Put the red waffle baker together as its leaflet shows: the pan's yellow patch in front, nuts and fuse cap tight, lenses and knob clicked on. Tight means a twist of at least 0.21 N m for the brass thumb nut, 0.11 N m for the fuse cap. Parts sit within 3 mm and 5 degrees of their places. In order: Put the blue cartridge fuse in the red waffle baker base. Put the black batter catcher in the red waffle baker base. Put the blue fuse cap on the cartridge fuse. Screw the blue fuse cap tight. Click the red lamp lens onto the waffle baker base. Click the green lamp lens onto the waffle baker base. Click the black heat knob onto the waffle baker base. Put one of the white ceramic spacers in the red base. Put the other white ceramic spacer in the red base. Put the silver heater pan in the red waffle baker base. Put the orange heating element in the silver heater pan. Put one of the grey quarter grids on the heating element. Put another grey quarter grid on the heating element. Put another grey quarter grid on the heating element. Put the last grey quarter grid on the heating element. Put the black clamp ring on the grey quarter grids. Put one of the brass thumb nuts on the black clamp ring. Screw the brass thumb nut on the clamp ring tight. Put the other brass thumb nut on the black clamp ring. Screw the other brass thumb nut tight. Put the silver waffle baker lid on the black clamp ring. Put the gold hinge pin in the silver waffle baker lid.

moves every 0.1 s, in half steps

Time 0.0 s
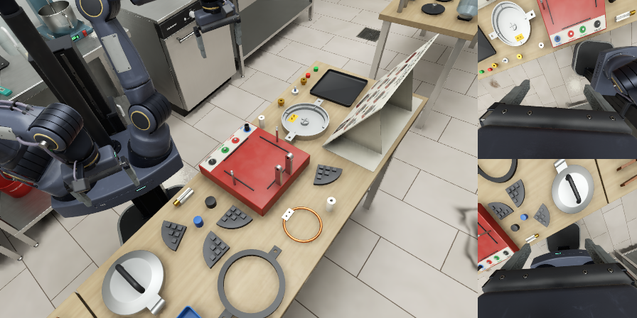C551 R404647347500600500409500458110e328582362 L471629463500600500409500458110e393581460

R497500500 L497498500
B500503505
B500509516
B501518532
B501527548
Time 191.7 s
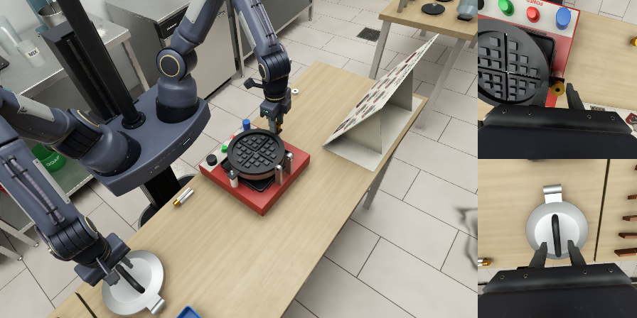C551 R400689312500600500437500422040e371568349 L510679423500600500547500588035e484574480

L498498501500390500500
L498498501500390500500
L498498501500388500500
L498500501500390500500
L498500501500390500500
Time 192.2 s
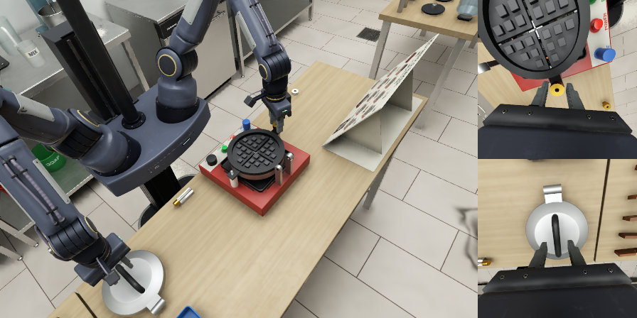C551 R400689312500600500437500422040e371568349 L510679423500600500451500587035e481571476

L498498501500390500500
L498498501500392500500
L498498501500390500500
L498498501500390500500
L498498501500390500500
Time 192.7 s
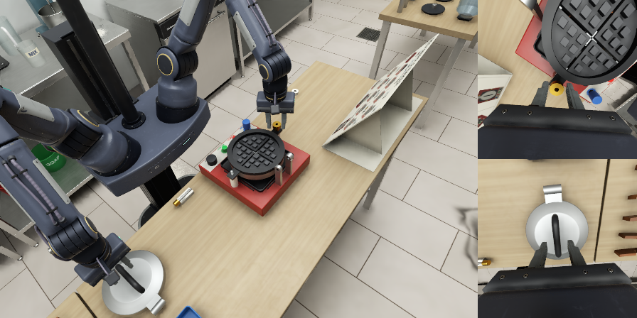C551 R400689312500600500437500422040e371568349 L510679423500600500402500517035e477568472

L500500503502390499500
L500500503500392500500
L498500501500390500500
L498498501500388500500
L498498501500392500500
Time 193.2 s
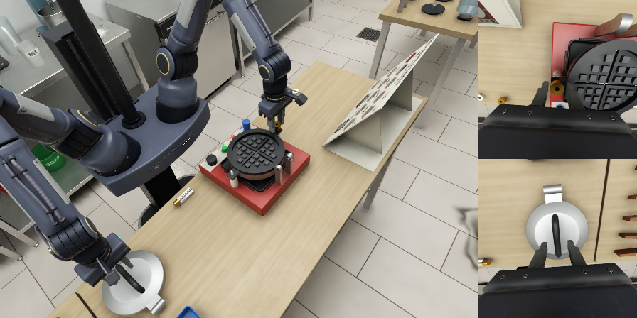C551 R400689312500600500437500422040e371568349 L510679423500600500440500420035e474566467

L498498501500392500500
L498498501500390500500
L500498500500392500500
L500500500500390500500
L498500501500392500500
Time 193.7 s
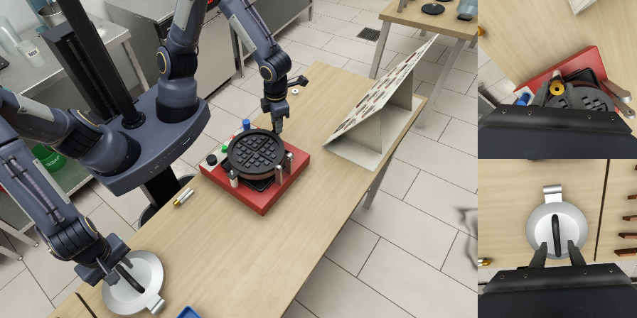C551 R400689312500600500437500422040e371568349 L510679423500600500533500406035e470565461

L497500502500392500500
L498498504500390500500
L500498503500390500500
L500498500502390499500
L500500500502392499500
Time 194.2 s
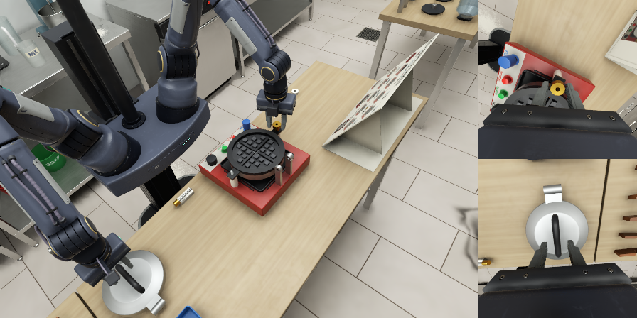C551 R400689312500600500437500422040e371568349 L510679423500600500594500467035e466564454

L498500501499390498500e485500474
L498500501499390498500
L500498503500392500500
L498498501500390500500
L498500501500394500500e462510433
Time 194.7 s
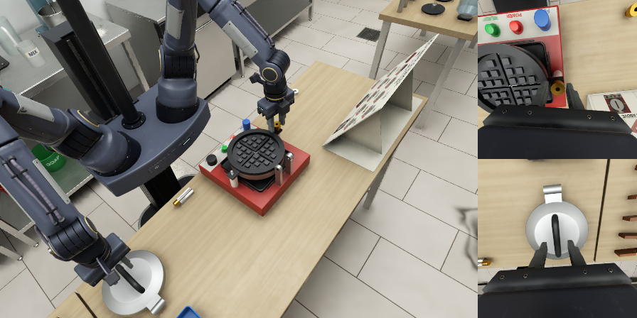C551 R400689312500600500437500422040e371568349 L510679423500600500573500569035e461564446

L498500501500426500500e465512436
hold
L500498503500496500500
L500498503500500500465
hold
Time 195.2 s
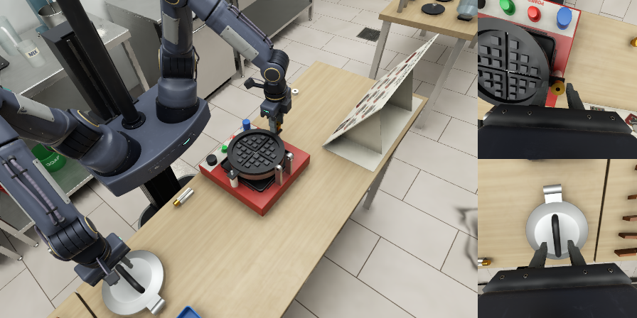C551 R400689312500600500437500422040e371568349 L510679423500600500555500584035e456565438

hold
hold
L498500501
hold
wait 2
L497500500500544500500e502500499
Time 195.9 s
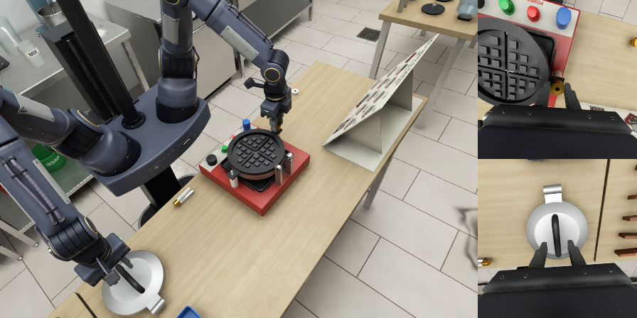C551 R400689312500600500437500422040e371568349 L510679423500600500555500584027e456565438

L496500501500590500500
L497500502500610500500
L497500502498610501500
L497500502498612501500
L497500502500612500500
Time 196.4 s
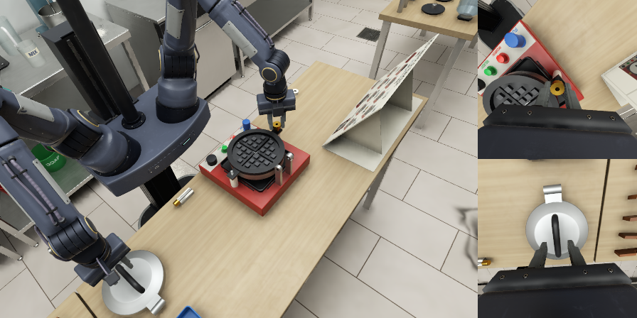C551 R400689312500600500437500422040e371568349 L510679423501600500600499499027e461564446

L497500502500608500500
L498500501501610502500
L498500501501608502500
L498500501498610501500
L498500501498610501500
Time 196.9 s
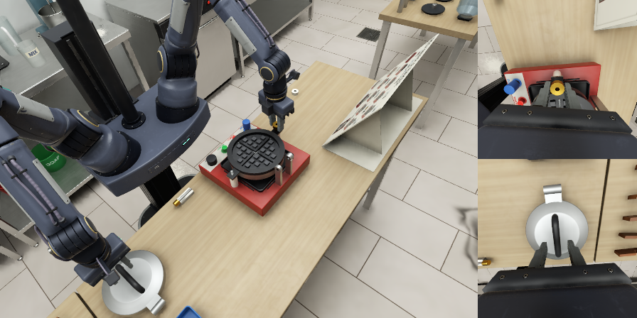C551 R400689312500600500437500422040e371568349 L510679423500600500554500416027e466564455

L498500501500612500500
L498500501500610500500
L498500501500610500500
L498500501500608500500
L498500501501608502500
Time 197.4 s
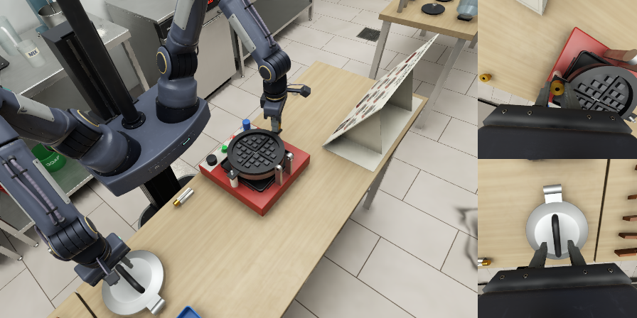C551 R400689312500600500437500422040e371568349 L510679423500600500468500405027e471565462

L498500501501608502500
L498500501500610500500
L498500501500612500500
L498500501500612500500
L497500500500608500500
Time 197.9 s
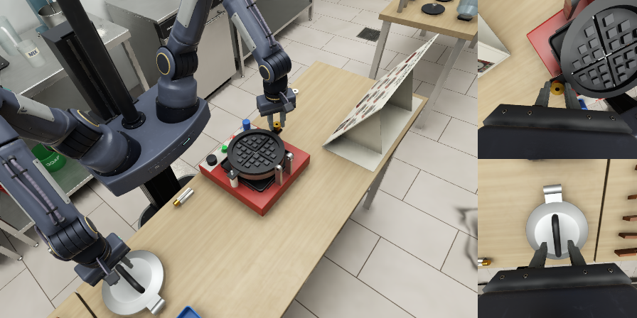C551 R400689312500600500437500422040e371568349 L510679423500600500403500476027e475567467

L497500500500608500500
L497500500500610500500
L497500500500610500500
L497500500498610501500
L497500500498610501500
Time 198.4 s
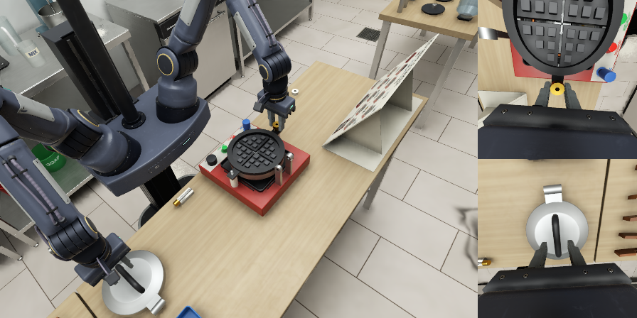C551 R400689312500600500437500422040e371568349 L510679423500600500426500567027e478569472

L497500500500610500500
L497500500500610500500
L497500500500610500500
L497500500500610500500
L497500500500610500500
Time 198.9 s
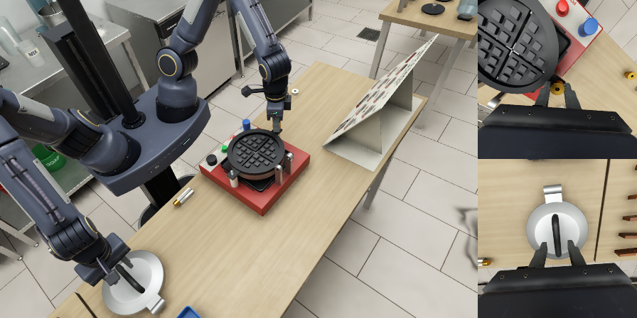C551 R400689312500600500437500422040e371568349 L510679423500600500515500599027e481571476

L497500500500610500500
L496500501500604500500
L496500501500594500500
L497500500500568500500e518518519
L497500500500534500500
